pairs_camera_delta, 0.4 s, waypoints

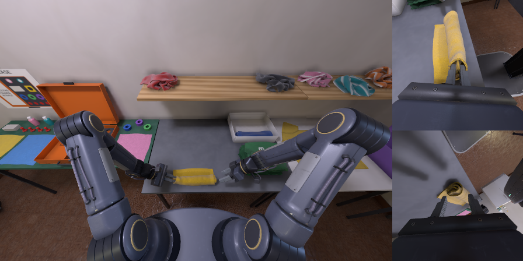R 145 248 707, -66 52 54, -37 40 -84, 51. L -122 278 744, 77 43 48, -17 85 -50, 9. Base. Head 0 48. Camera 774, 0 -67 -74

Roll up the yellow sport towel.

R: position x=-3 y=-3 z=-7 rotation rx=+26.9 ry=-19.1 rz=-24.8 grip=+6 | L: position x=+0 y=+0 z=+0 rotation rx=-0.3 ry=-0.1 rz=+0.0 grip=-4 | base forward=+0 left=+0 turn_left=+0.0 | head pan=+0.1 tilt=+0.0
